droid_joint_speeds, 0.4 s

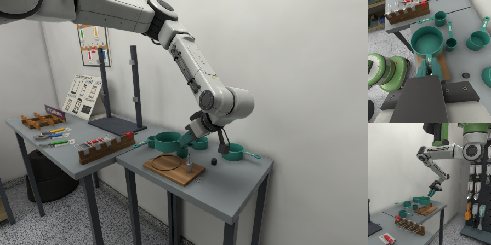R joints -27 92 129 115 92 100 -16, 712 49 129, -23 71 -67, 95 30 0, 15. Torso joints 524. Base. Camera 415 -465 388, 47 83 -32, 87 -50 -1

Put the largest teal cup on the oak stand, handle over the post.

[0.00, -0.09, 0.06, -0.12, 0.02, -0.05, -0.02, 1.00, 0.000, 0.000, 0.000, 0.000]
